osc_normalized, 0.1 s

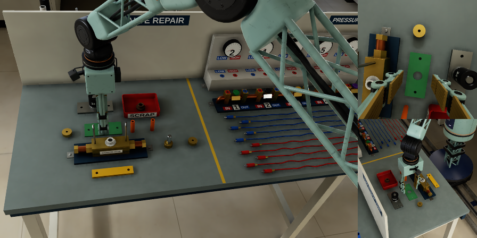R 802 554 48, -1 -1 -100, 100 0 -1, 72. Camera 5 567 876, 66 -23 -71, -21 -97 12

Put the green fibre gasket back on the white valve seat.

[0.002, 0.000, -0.002, -0.001, -0.001, -0.008, 0.18]
